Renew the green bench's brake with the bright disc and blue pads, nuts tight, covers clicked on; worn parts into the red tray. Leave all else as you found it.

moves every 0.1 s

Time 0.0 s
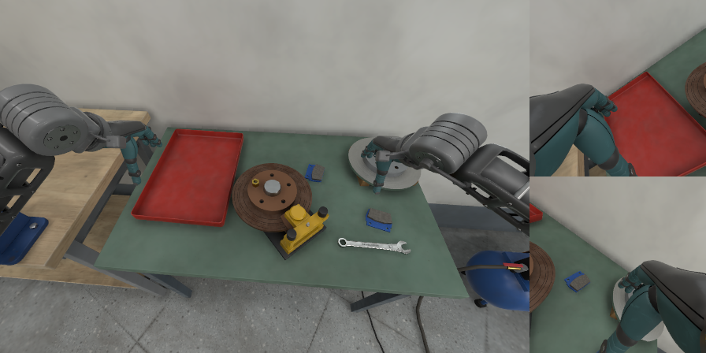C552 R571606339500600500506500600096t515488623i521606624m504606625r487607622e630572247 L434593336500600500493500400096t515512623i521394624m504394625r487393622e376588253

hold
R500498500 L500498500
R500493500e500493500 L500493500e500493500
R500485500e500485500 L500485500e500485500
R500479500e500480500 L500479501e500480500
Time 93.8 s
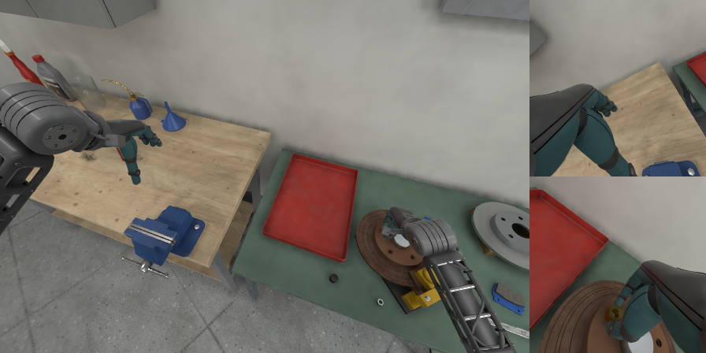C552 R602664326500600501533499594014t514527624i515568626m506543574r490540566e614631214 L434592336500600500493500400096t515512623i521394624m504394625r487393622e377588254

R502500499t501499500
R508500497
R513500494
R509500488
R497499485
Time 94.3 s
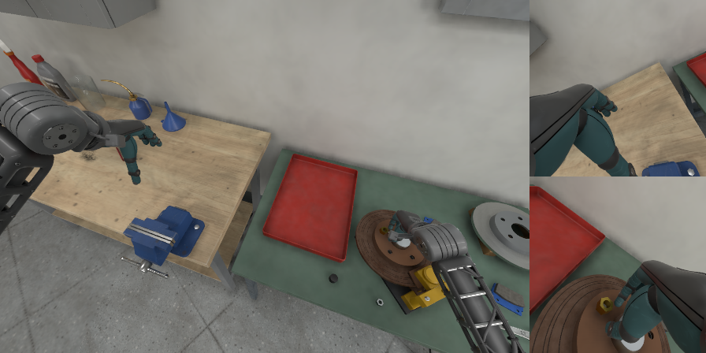C552 R606664322500600501533499594014t515526624i515568626m506543574r490540566e616630211 L434592336500600500493500400096t515512623i521394624m504394625r487393622e376588254

R479500494
R470500509
R479500526i501497499
R496501531i502489499
R522499516i500495499
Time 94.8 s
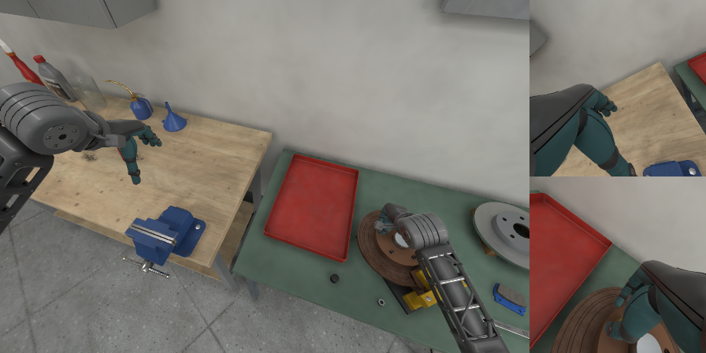C552 R600664330499600501533500594014t515526624i515568625m506543574r490540566e612632218 L434592336500600500493500400096t515512623i521394624m504394625r487393622e377588254

R533499495i500499500
R520500476
R503500468t491504500e512496470
R481499483t495504499
R469501505t498501500
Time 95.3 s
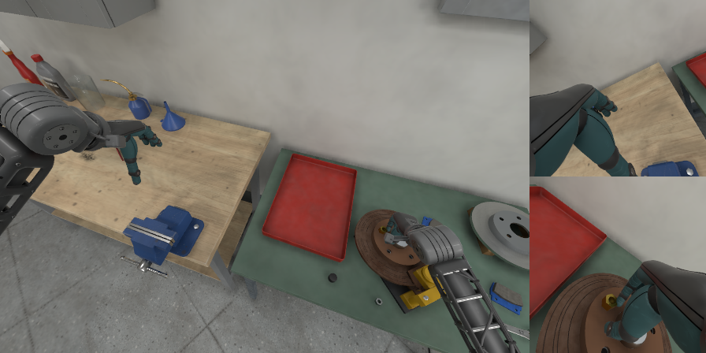C552 R602664321501600501534499594017t515526624i514573626m506543574r490540566e615630210 L435593336500600500493500400096t515512623i521394624m504394625r487393622e376588254

R478500525
R495501531i502491499
R522500516
R533499495t501500500i500499500
R520500475t496502499
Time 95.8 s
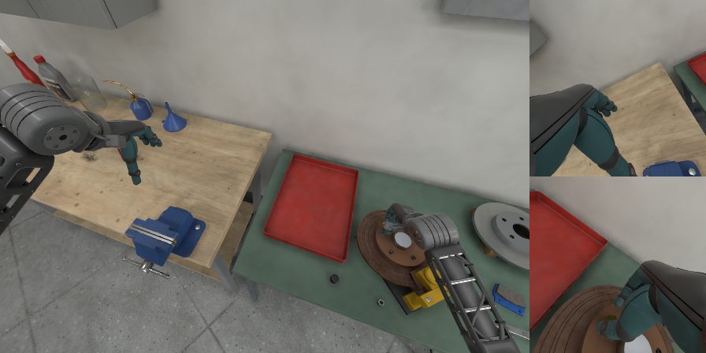C552 R605664327499600501533500594020t523520625i515568625m506543574r490540566e614630217 L434593336500600500493500400096t515512623i521394624m504394625r487393622e377588254

R503500468t489505499
R480499483t495505499
R469500503t499501500
R484500514
R503501513i502489499
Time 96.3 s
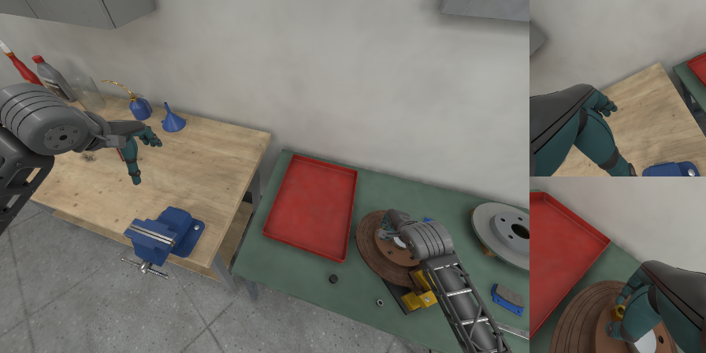C552 R600664324500600501533499594016t515526624i515571626m506543574r490540566e614632213 L434592336500600500493500400096t515512623i521394624m504394625r487393622e377588253

R512501506i501492499
hold
Ri499500500
Ri500502500
Ri500502500
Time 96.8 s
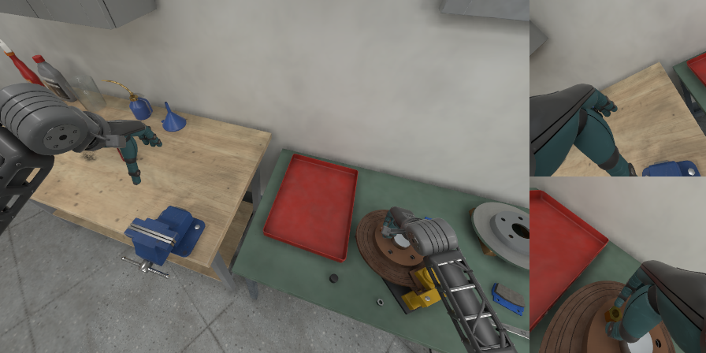C552 R602664326500600501533499594014t514526624i515567625m506543574r490540566e614631214 L434593336500600500493500400096t515512623i521394624m504394625r487393622e377588254

Ri500501500
R500501500500497500500
R500502500500493500500
R501502500500493500500t501505500i500496500
hold
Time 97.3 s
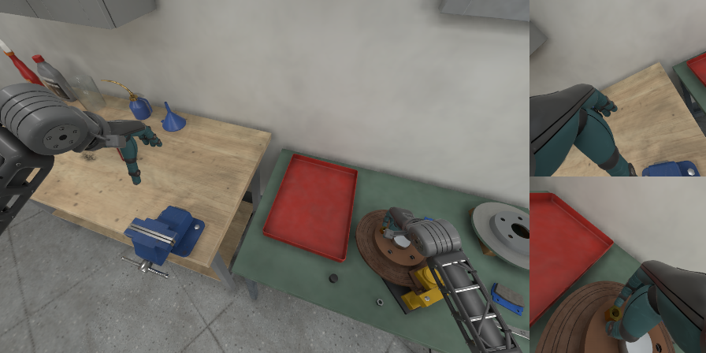C552 R602665326500600501525499597011t515528624i515566625m506543574r490540566e615630213 L434593336500600500493500400096t515512623i521394624m504394625r487393622e377588254

Rt500505500i500495500
Rt500504500i500495500
Rt500500499i500499500
Rt501506498i501493498m500500499r500500499
Rt501513496i502487496m500500497r500500497
Rt502517495i503484494
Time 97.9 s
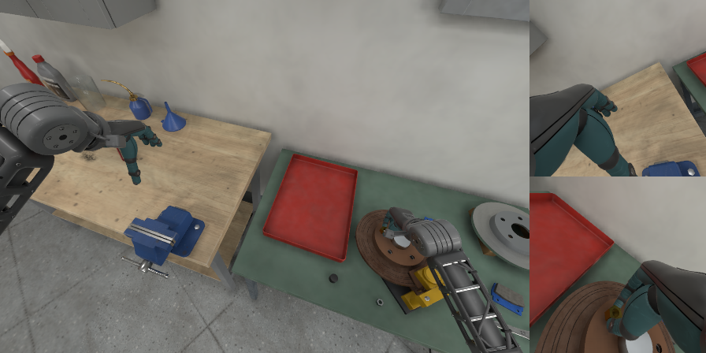C552 R602665326500600501526499597006t515531624i515562625m507543572r490540564e615630213 L434593336500600500493500400096t515512623i521394624m504394625r487393622e377588254

Rm500500497r500500497
Rt502516495i503484494m500500497r500500497
Rm500500497
Rm500500497r500500497
hold
Rm500500497r500501497
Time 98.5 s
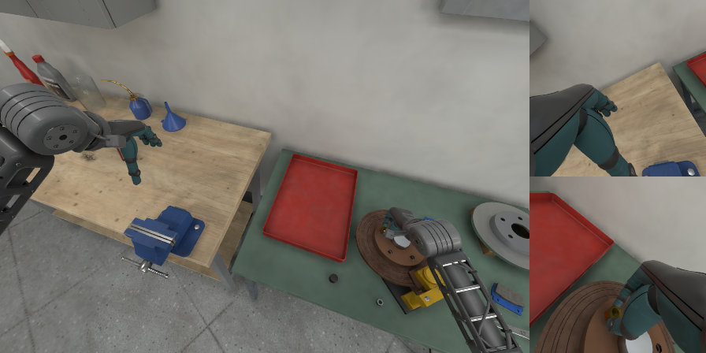C552 R602665326500600501526499597006t515532624i517562625m507543568r490540559e615630213 L434593336500600500493500400096t515512623i521394624m504394625r487393622e377588254

R499500500500496500500
R499500500500479500500t502516495m500500497r500501498
R499500499500461500500
R499500499500453500500
R499500499500453500500m500501498r500501499
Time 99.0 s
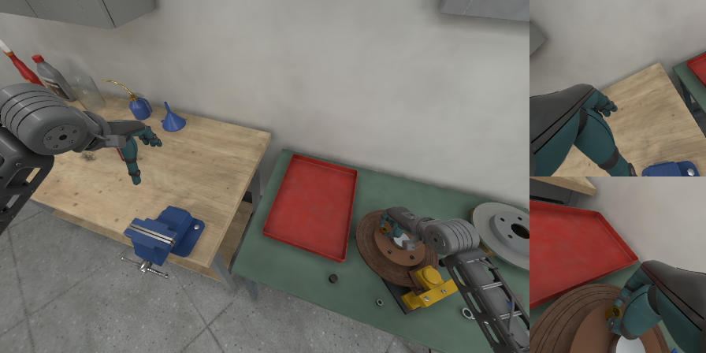C552 R602665325500600501478499597006t515532624i517563625m507543564r490542557e623622213 L434593336500600500493500400096t515512623i521394624m504394625r487393622e376588254

R499500499500454500500
R500500500500453501500
R500500500499452501500
R499500499500451500500
R499500499500451500500
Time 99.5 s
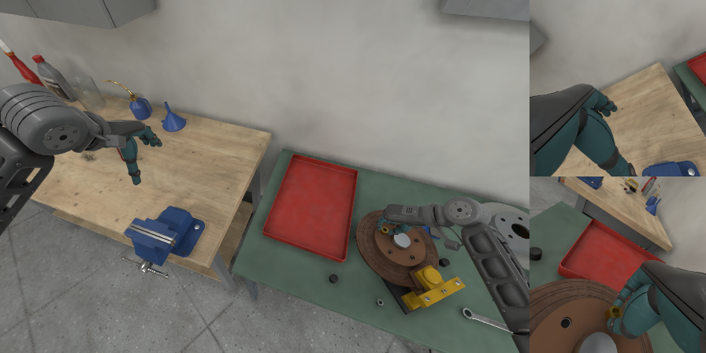C552 R602665326500600501410499545006t514532624i517563625m507544562r490543556e623616229 L434593336500600500493500400096t515512623i521394624m504394625r487393622e377588254

R500500499500452500500t504515495m500501500r500501500
R500498499500467500500
R500497499
R500499498500498499500
hold
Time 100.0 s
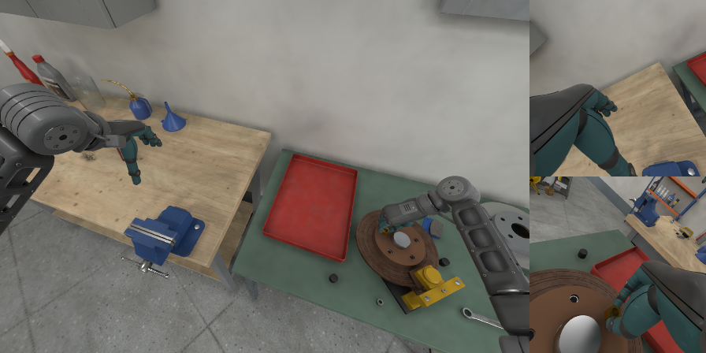C552 R602664325499600501400499498007t516532624i517562625m507545562r490543556e618612242 L434593336500600500493500400096t515512623i521394624m504394625r487393622e377588254

hold
hold
R500493499
R498488496500502500500
R489492484500508500500
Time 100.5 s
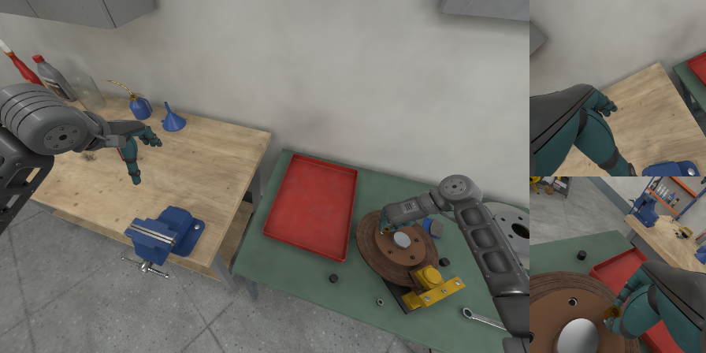C552 R602661325500600501400500499007t516532624i517562625m507545562r490543556e619612240 L434593336500600500493500400096t515512623i521394624m504394625r487393622e377588254

R479499470500515500500
R472503459500519500500
R470502456500521500500
R468502456500524501500e517499441
R468503457500526501500
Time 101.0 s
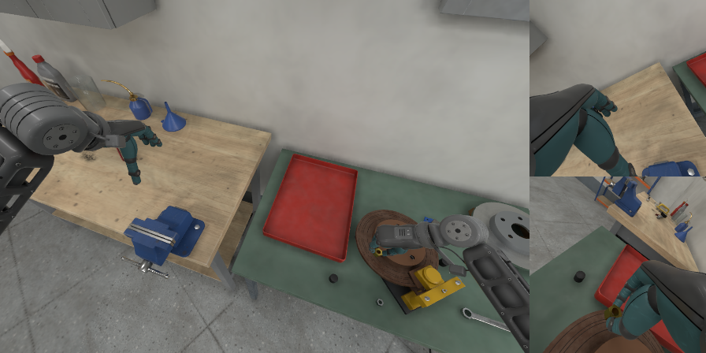C552 R588662304501600501406500535007t516532624i517562625m507545562r490543556e630615211 L434593336500600500493500400096t515512623i521394624m504394625r487393622e376588254

R469511458500527501500
R472520462500526501500
R481534475500522501500
R491545489500517501500
R497544497500511501500
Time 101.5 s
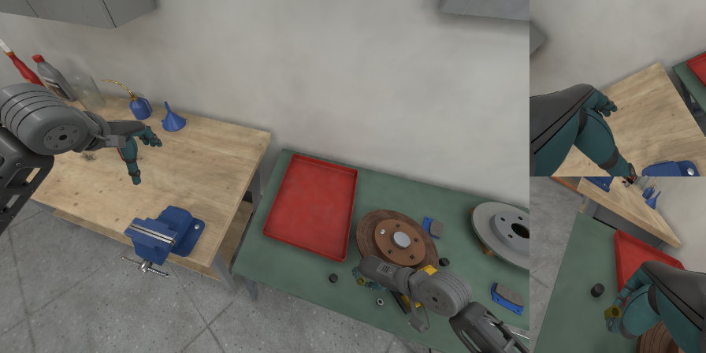C552 R576676288500600501430499571007t516532624i517562625m507545562r490543556e630616191 L434593336500600500493500400096t515512623i521394624m504394625r487393622e377588254

R499535499500506500500
R500520500500503500500
hold
hold
hold
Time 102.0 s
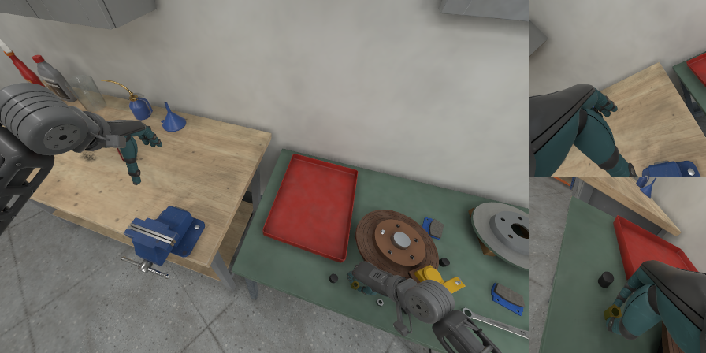C552 R576685288500600501434499576007t516532624i517562625m507545562r490543556e626620189 L434593336500600500493500400096t515512623i521394624m504394625r487393622e377588254

R500500499
R500502500
R500504500
R500505500
R500506500
R500505500
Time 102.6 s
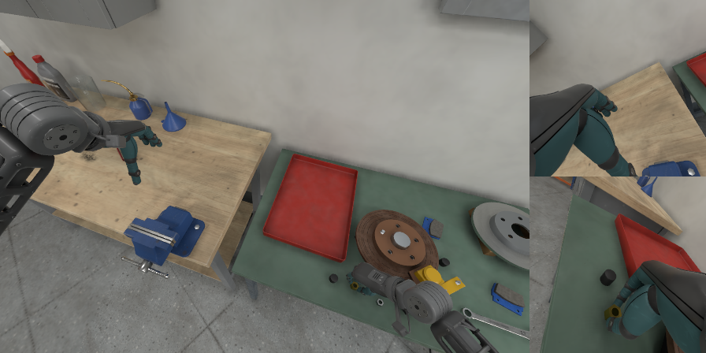C552 R576687288500600501434499575007t516532624i517562625m507545562r490543556e626621189 L434593336500600500493500400096t515512623i521394624m504394625r487393622e377588254

R500505500
R500500500
hold
hold
hold
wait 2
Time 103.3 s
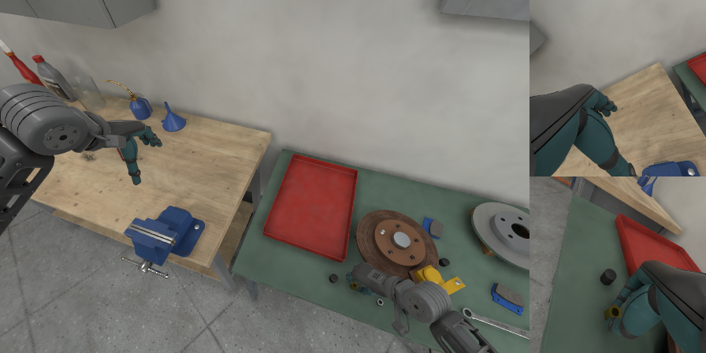C552 R576688288500600501434499575007t516532624i517562625m507545562r490543556e625621189 L434593336500600500493500400096t515512623i521394624m504394625r487393622e377588254

Rt502510497i501489497
Rt500502499i500497499
Rt500498500i500501500
Rt500497500i501504500
Rt500494500i501507500m500500501r500499501
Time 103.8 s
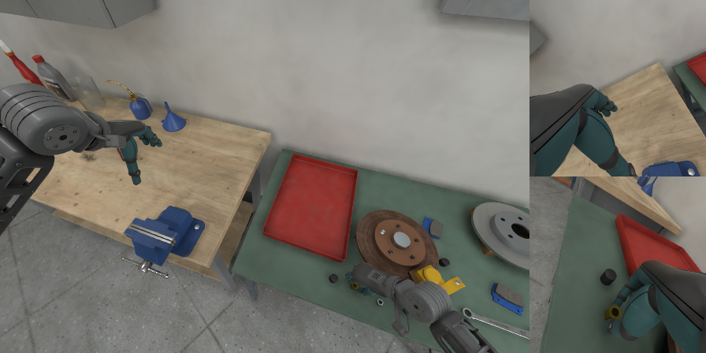C552 R576688288500600501434499575011t516529624i517565625m507545562r490543556e625621189 L434593336500600500493500400096t515512623i521394624m504394625r487393622e377588254

Rt499492500i499508500m500499505r500498505
Rm500498507r500497506
Rm500498508r500498506
Ri499501500m500500506r500499505
Ri499500500m500500504r500500504
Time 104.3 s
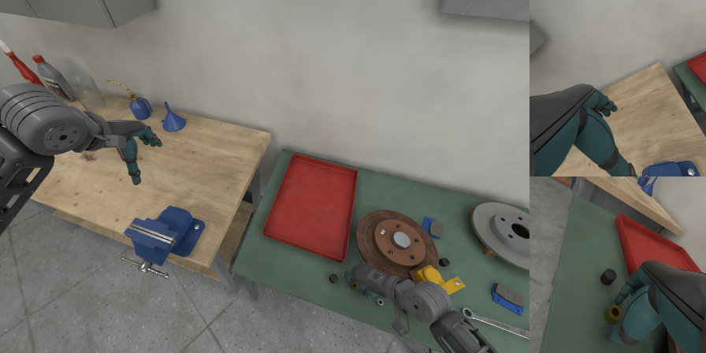C552 R576688288500600501434499575021t516521624i516572625m507543572r490540564e625621189 L434593336500600500493500400096t515512623i521394624m504394625r487393622e377588254

hold
hold
R500489500
R500478500m500500501
R501474500
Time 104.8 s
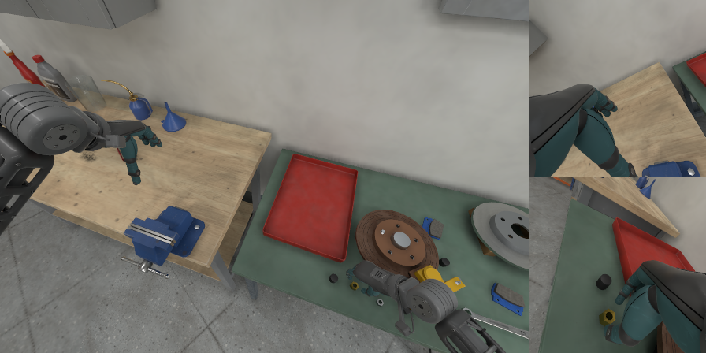C552 R576682288500600501434499575021t516521624i515572625m507543574r490540566e627619189 L434593336500600500493500400096t515512623i521394624m504394625r487393622e377588254

R500476500
R500485500
hold
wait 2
Rt499499501i500502501
Rt499492502i501510502m499501512
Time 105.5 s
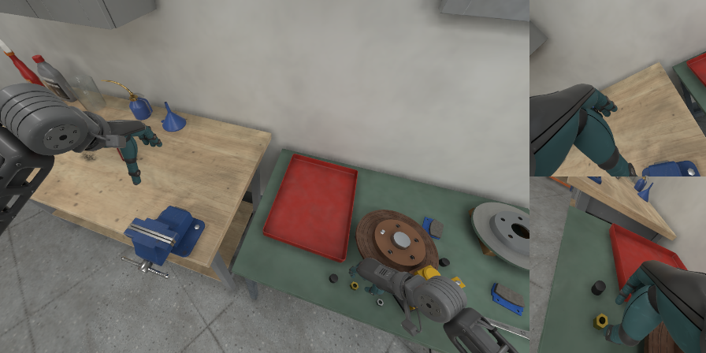C552 R576676288500600501434499575022t515521624i515573626m507543574r490540566e629617189 L434593336500600500493500400096t515512623i521394624m504394625r487393622e377588254

Rt499481502i502520501m498511532
Rt500473499i504524499m497543547
Rt501475497i507522497m498557537
Ri507514497m502544517
Rm503526501
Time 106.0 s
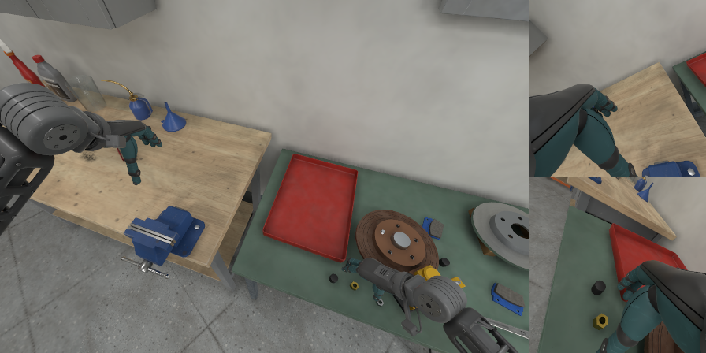C552 R576676288500600501434499575095t515489624i522604625m504596626r490540566e629617189 L434593336500600500493500400096t515512623i521394624m504394625r487393622e377588254

Rm502511499
hold
R501492500500501500500t500502501i500495502m500498500
R504478500500503500500t500508502i499492502m500494500r500500499
R514469500499505500500t500502501i500496502m500499500r500500501
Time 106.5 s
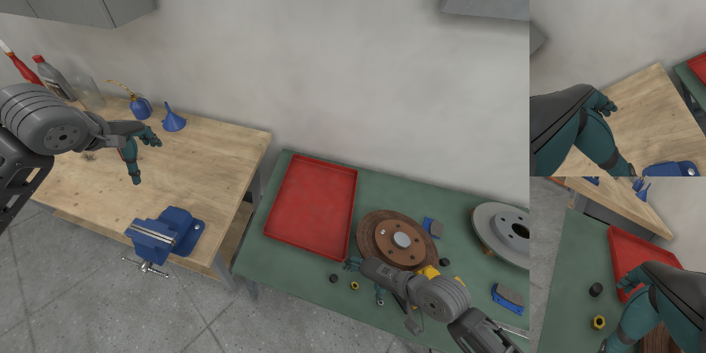C552 R577672288500600501436499577096t515490624i524602625m506603625r490540566e630615189 L434593336500600500493500400096t515512623i521394624m504394625r487393622e377588254

R529467499499508500500t500501500i500501500m500499500r500500501e512479490
R541472498500510500500e509479483
R548481498500510500500e505484481
R551487498500510500500
R553489498499510500500
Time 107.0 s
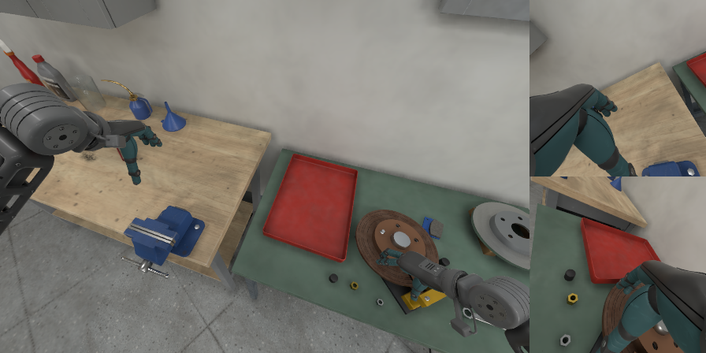C552 R599659288499600501450499587096t516491624i524603625m506602625r490540566e634606181 L434593336500600500493500400096t515512623i521394624m504394625r487393622e377588254

R553489498499509500500
R553489499500509500500
R545494499500508499500t501500500
R533503499500505499500t500499500
R519506499500503500500t499500500
